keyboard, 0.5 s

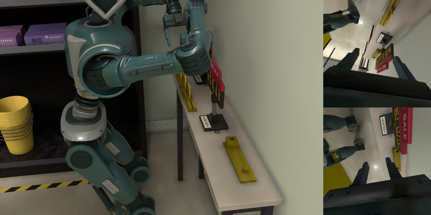R 110 568 1308, 0 100 0, 99 0 11, 45. L 65 586 1607, 16 85 -50, 96 -1 29, 90. Base. Camera 1674, -1 50 87, 100 3 0

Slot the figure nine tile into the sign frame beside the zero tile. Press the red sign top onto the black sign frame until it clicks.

esc
